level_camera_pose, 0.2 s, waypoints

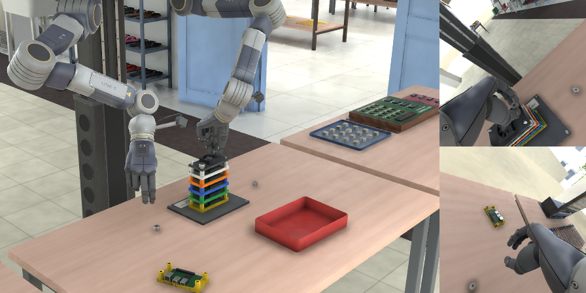R -172 740 1524, 0 100 0, 6 0 -100, 22, tips 15 28 124, 24 65 126, 7 66 126, -10 41 65, -22 39 59. L -2 725 1807, 0 100 0, 61 0 -79, 12, tips 15 -32 125, 24 -59 126, 6 -60 125, -10 -40 66, -21 -39 60. Base. Camera 1686, 0 37 93, 100 -1 0
R457685631500600500506500400022t500500500i500500500m500500500r500500500l500500500 L500681702500600500561500421012t500500500i500500500m500500500r500500500l500500500 B500500500

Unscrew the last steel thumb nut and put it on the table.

R457685631500600500507500400022t500499500m500501500r500500499 L499681702500600500573500432011t500499500m500503500r500500499
